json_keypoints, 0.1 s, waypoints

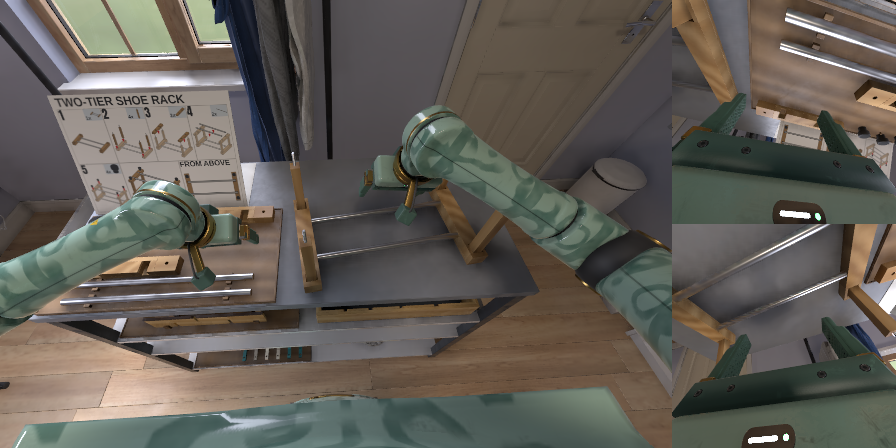R 503 -136 183, 43 10 -90, 0 99 11, 100. L 435 201 127, 40 -4 -91, -1 100 -5, 100. Base. Camera 123 -6 595, 59 -3 -81, -5 -100 0
{"right": {"points": [452.0, -147.5, 290.5, 503.5, -195.3, 176.2, 502.9, -76.2, 188.9]}, "left": {"points": [386.8, 206.4, 237.1, 434.5, 261.1, 124.3, 435.5, 141.2, 130.4]}, "base": [0.0, 0.0, 0.000]}

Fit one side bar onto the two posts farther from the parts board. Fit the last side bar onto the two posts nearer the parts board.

{"right": {"points": [451.2, -146.5, 289.7, 502.6, -194.5, 175.5, 502.0, -75.4, 188.0]}, "left": {"points": [386.2, 208.9, 237.1, 434.0, 263.3, 124.2, 435.2, 143.4, 130.7]}, "base": [-1.1, 125.1, 0.000]}
